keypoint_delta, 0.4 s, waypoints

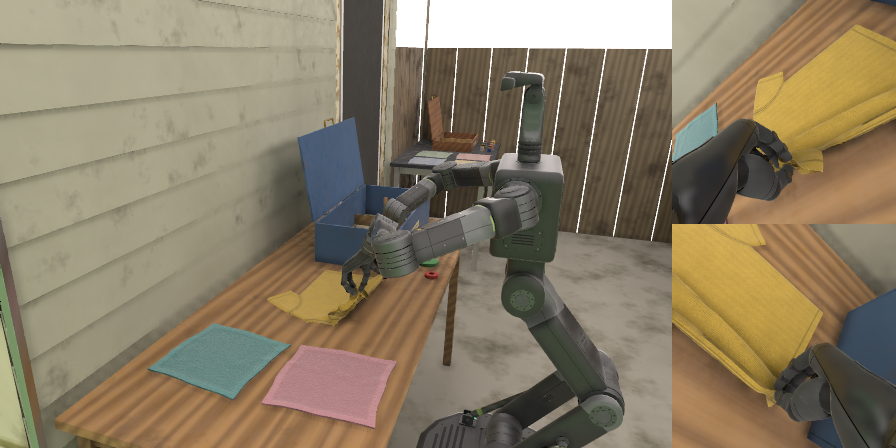R 167 740 1724, 29 95 -11, -89 31 33, 0, tips 15 45 122, 21 57 125, 4 53 124, -12 51 122, -27 53 109. L 79 702 1483, 16 98 -6, 93 -17 -34, 2, tips 16 -45 121, 21 -62 124, 4 -63 124, -12 -61 121, -27 -63 109. Base. Camera 1572, 0 31 95, 100 -1 0

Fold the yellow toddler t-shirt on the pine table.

R506495497500500501492502504t501507498i499492497m500500499r500501500l500501500 L511487496493502503501500500t500498499i500503499m500500500r500499500l500500500 B500500500
